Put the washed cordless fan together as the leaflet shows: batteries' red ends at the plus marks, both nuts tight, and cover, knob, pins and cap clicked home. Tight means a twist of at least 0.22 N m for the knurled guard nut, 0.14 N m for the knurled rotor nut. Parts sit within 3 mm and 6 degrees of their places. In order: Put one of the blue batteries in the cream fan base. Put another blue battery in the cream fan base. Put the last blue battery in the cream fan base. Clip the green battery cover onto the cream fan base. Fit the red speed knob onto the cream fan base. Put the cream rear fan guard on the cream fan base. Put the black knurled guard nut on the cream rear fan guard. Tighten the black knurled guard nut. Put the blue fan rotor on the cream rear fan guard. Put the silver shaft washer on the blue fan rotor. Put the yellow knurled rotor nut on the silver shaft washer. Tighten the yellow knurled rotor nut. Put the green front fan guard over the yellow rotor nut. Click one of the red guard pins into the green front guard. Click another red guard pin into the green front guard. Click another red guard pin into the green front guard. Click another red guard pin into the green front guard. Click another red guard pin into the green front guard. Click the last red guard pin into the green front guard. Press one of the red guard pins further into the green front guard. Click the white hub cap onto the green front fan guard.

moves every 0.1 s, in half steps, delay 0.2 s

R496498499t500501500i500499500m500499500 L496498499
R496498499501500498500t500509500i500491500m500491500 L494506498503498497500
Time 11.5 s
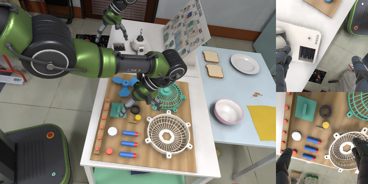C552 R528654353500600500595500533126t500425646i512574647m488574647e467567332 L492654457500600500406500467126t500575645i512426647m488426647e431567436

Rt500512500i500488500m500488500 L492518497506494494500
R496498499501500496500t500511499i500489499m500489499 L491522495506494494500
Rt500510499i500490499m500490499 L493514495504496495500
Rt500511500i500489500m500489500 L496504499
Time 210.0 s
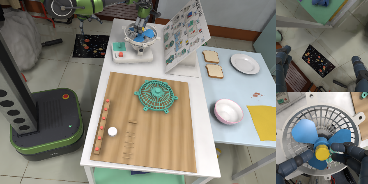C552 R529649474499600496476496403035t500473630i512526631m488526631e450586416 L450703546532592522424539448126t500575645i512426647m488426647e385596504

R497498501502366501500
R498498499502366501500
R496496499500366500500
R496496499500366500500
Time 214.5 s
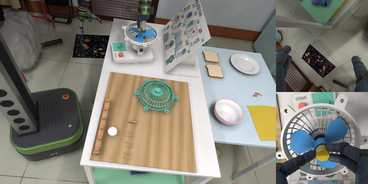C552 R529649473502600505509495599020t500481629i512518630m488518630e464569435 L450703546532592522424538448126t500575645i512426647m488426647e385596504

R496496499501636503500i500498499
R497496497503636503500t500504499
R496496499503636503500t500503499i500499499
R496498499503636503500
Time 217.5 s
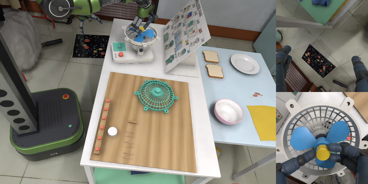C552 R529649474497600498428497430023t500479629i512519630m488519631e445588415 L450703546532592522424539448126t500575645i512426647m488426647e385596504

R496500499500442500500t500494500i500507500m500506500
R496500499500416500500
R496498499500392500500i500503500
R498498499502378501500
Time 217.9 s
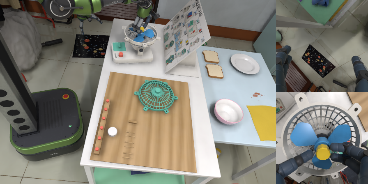C552 R529649474498600497452496412035t500473629i512525631m488525631e448587415 L450703546532592522424538448126t500575645i512426647m488426647e385596504

R498498499503370499500
R498496499503368499500
R497496501503366499500
R496496499502366501500
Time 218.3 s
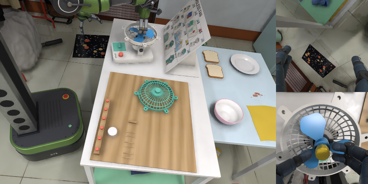C552 R529649474501600496524496403037t500472629i512526631m488526631e456582418 L450703546532592522424539448126t500575645i512426647m488426647e385596504

R496496499500366500500
R497496497500366500500
R496496499501366498500
R495496496501368498500
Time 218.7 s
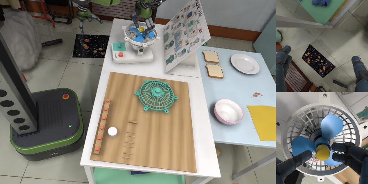C552 R529649474505600499586495449037t500472629i512526631m488526631e467572424 L450703546532592522424538448126t500575645i512426647m488426647e385596504

R494496498499368497500
R495496496497368497500
R495496496496366499500
R498496495496366499500
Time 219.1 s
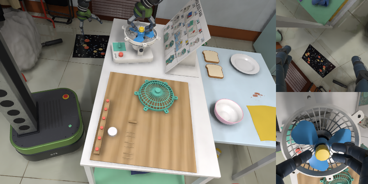C552 R529649474506600503597494524037t500472629i512526631m488526631e474562433 L450703546532592522424538448126t500575645i512426647m488426647e385596504

R497496497496366499500
R498498495496366499500
R498498495496366499500
R499498496497366497500
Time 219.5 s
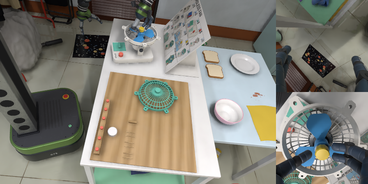C552 R529649473503600506551494586037t500472629i512526631m488526631e470563437 L450703546532592522424538448126t500575645i512426647m488426647e385596504

R499498496497368497500
R499498497497368497500
R499498497496366499500
R499500497498366499500
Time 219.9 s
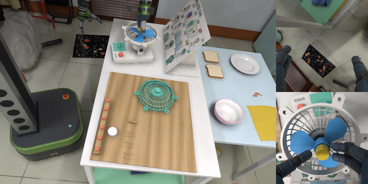C552 R529649473499600505475495597037t500472629i512526631m488526631e460574433 L450703546532592522424539448126t500575645i512426647m488426647e385596504

R499500497498366499500
R501498498501366498500
R501498498501366498500
R501498498501380498500
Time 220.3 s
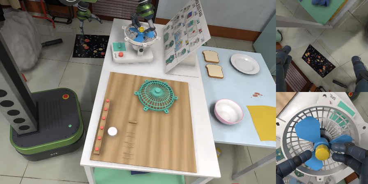C552 R529649473496600502414495550037t500472629i512526631m488526631e450583426 L450703546532592522424539448126t500575645i512426647m488426647e385596504

R501498498501404496500
R501498498503432497500
R498500499503456499500
R498500499502476501500
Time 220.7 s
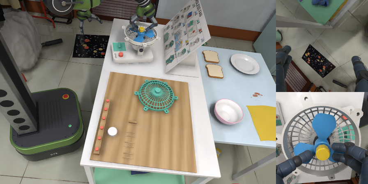C552 R529649473496600500400496491037t500472629i512526631m488526631e445587419 L450703546532592522424539448126t500575645i512426647m488426647e385596504

hold
hold
hold
hold
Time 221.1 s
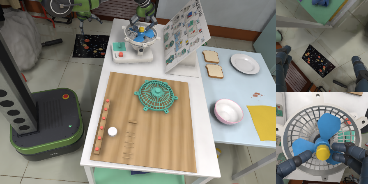C552 R529649473496600500402496481037t500472629i512526631m488526631e445588418 L450703546532592522424539448126t500575645i512426647m488426647e385596504

R499498497500506500500t500505500i500495500m500495500
R499498497500514500500
R499498497501532498500t500505500i500495500m500495500
R497498497501552498500t500505500i500495500m500495500
R497498497498584499500t500502499i500498499m500498499
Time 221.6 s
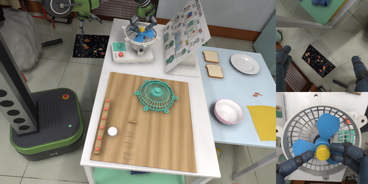C552 R529649473496600500401496488028t500477629i512522631m488522631e445587419 L450703546532592522424539448126t500575645i512426647m488426647e385596504

R497498497498610499500t500507497i500495498m500494498
R499498497498628499500t500509495i500493497m500492496
R499498497501636498500i500494498m500494497
R497496497501638498500m500494498
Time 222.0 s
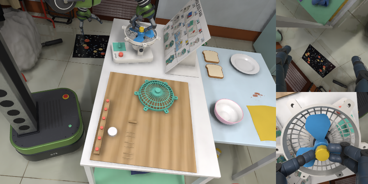C552 R529649473496600502410496544020t500481628i512517629m488518630e449584424 L450703546532592522424539448126t500575645i512426647m488426647e385596504

R497496497501636498500t500506497i500496499
R497496497501636498500t500505498i500497499m500495498
R497496497501636498500
R496496499502636501500m500496498
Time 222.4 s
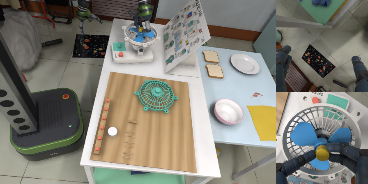C552 R529649473500600505469495595019t500481628i512517629m488518630e458575432 L450703546532592522424538448126t500575645i512426647m488426647e385596504

R496496499502636501500t500504499i500498500
R496496499504636501500
R496496499504636501500m500496499
R496496499504638501500m500497499
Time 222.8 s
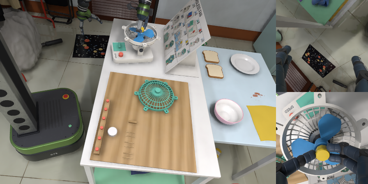C552 R529649473505600504547494588020t500481629i512517630m488518630e469564437 L450703546532592522424538448126t500575645i512426647m488426647e385596504

R496496499503638503500t500503499i500499499
R496498499505638504500t500502499
R498498499505636504500m500498499
R498498499503636503500i500499500
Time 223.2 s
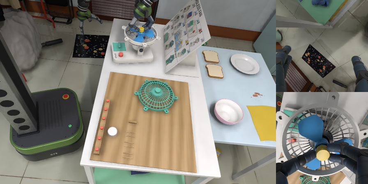C552 R529649474507600502596493526020t500481629i512517630m488518631e473562433 L450703546532592522424538448126t500575645i512426647m488426647e385596504

R498498499503636503500
R498498499503636503500
R498498499503636503500m500497499
R498498499501636503500
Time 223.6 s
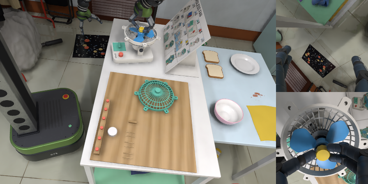C552 R529649474505600498586495449020t500481629i512517630m488519631e467572425 L450703546532592522424539448126t500575645i512426647m488426647e385596504

R499498497501638503500
R499498497502638501500
R499498497502636501500
R499498497503636499500
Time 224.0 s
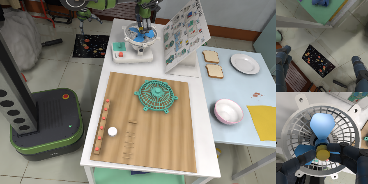C552 R529649474501600496522496403020t500481629i512517630m488518631e457582418 L450703546532592522424539448126t500575645i512426647m488426647e385596504

R499500497503632499500
R498500499501612496500
R498498499501586496500
R498498499501556498500
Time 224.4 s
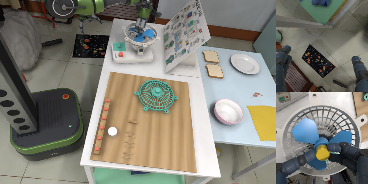C552 R529649474497600497448496415020t500481629i512517630m488518631e447587415 L450703546532592522424539448126t500575645i512426647m488426647e385596504

R498498499500534500500
R498498499498518499500
Rt500501500i500499499m500498499
hold
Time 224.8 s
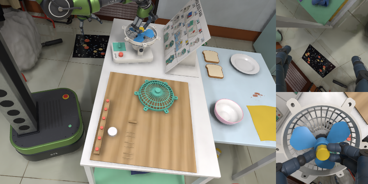C552 R529649474497600498427497431020t500481629i512518630m488518631e445588415 L450703546532592522424539448126t500575645i512426647m488426647e385596504

Rt500502500
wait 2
R498498499500498500500t500501500m500499500
R498498499500494500500t500499500i500499500m500499500
R498498499500486500500t500498500i500501500m500501500
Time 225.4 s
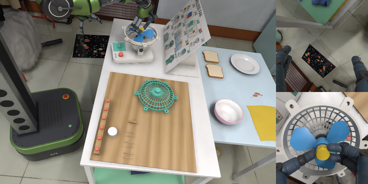C552 R529649474498600498427497432021t500481630i512518630m488519631e445588415 L450703546532592522424539448126t500575645i512426647m488426647e385596504

R498500499500474500500t500497500i500503500m500503500
R498500499500452500500t500496500i500505500m500504500
R496500499500428500500t500494500i500507500m500507500
R496498499500402500500i500506500
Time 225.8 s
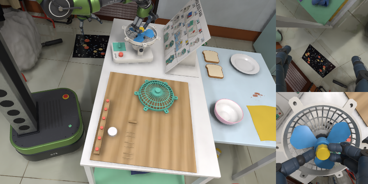C552 R529649474498600497437497422026t500478630i512521630m488521631e446588415 L450703546532592522424539448126t500575645i512426647m488426647e385596504

R496498499500384500500
R498496499500372500500
R498498499502368501500
R498498499502366501500
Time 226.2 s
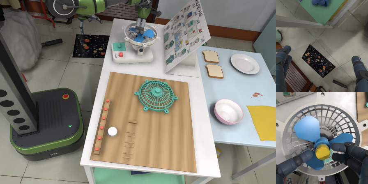C552 R529649474500600496495496400036t500473630i512526630m488526631e452585416 L450703546532592522424539448126t500575645i512426647m488426647e385596504

R498498499502366501500
R496496499500366500500
R496496499500368500500
R494496498499368497500
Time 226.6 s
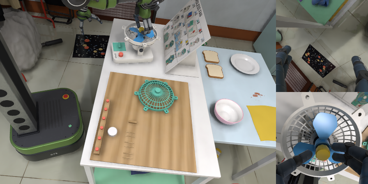C552 R529650474504600498567496426037t500473630i512526630m488527631e463576421 L450703546532592522424538448126t500575645i512426647m488426647e385596504

R495496496499368497500
R495496496498366499500
R497496497496366499500
R497496497496366499500
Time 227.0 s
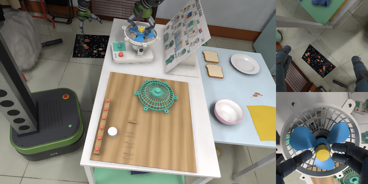C552 R529650473506600501600494495037t500473630i512526630m488527631e472566429 L450703546532592522424539448126t500575645i512426647m488426647e385596504

R495496496496366499500
R495496496496368499500
R496496494494368498500
R498498495494368498500
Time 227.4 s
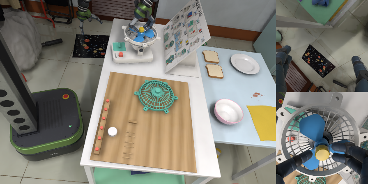C552 R529649473505600505574493567037t500473630i512526630m488527631e473561436 L450703546532592522424538448126t500575645i512426647m488426647e385596504

R499498496494366498500
R499498497496366499500
R499498496496366499500
R499498496496366499500
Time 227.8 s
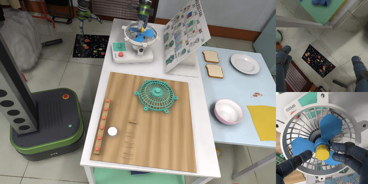C552 R529649473501600505504495600037t500473630i512526630m488527631e464569435 L450703546532592522424538448126t500575645i512426647m488426647e385596504

R499500496496366499500
R501500498498366499500
R501498498498366499500
R500498500500368500500
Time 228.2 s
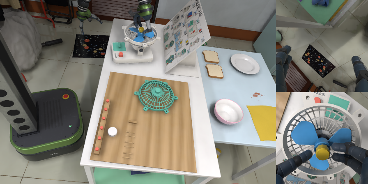C552 R529649473498600503432496573037t500473630i512526630m488527631e453580429 L450703546532592522424539448126t500575645i512426647m488426647e385596504

R500498500501372498500
R500498500501392498500
R501498498501416496500
R501498498501444498500
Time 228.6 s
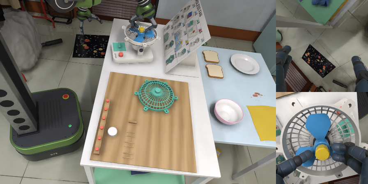C552 R529649473496600500400496507037t500473630i512526630m488527631e446586421 L450703546532592522424539448126t500575645i512426647m488426647e385596504

R499500497503466499500
hold
R499500497502494501500
R499500497500498500500
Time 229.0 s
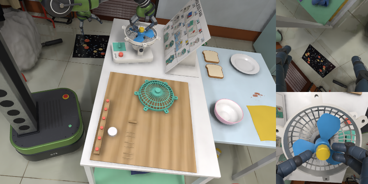C552 R529649473497600500402497481037t500473630i512526630m488527631e445588418 L450703546532592522424538448126t500575645i512426647m488426647e385596504

hold
R496498499
hold
hold
R498498499500506500500t500505500i500495501m500494500
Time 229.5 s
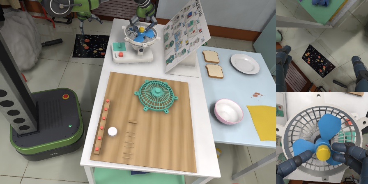C552 R529649473497600499402497480037t500473630i512526630m488527631e444588418 L450703546532592522424539448126t500575645i512426647m488426647e385596504

R499498497500514500500
R499498497500534500500t500505500i500495500
R499498497500556500500t500505500i500495500m500495500
R496498499500588500500t500505498i500496498m500496498
